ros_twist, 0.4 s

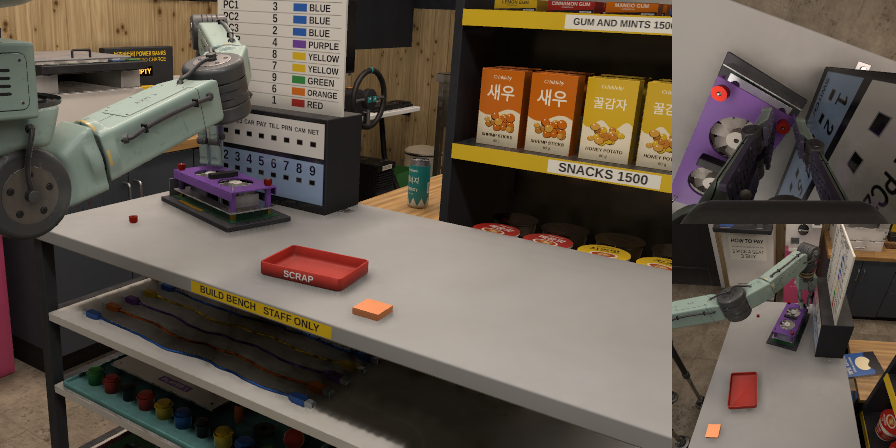R 785 342 93, 5 1 -100, 91 42 4, 22. Base. Camera -123 -876 400, 69 66 -29, 70 -72 4

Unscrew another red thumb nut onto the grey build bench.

twist: {linear: {x: -0.001, y: -0.003, z: 0.000}, angular: {x: 0.12, y: 0.01, z: -2.25}}
gripper: {position: 0.022}
cmd_vel: {linear: {x: 0.000, y: 0.000}, angular: {z: 0.000}}
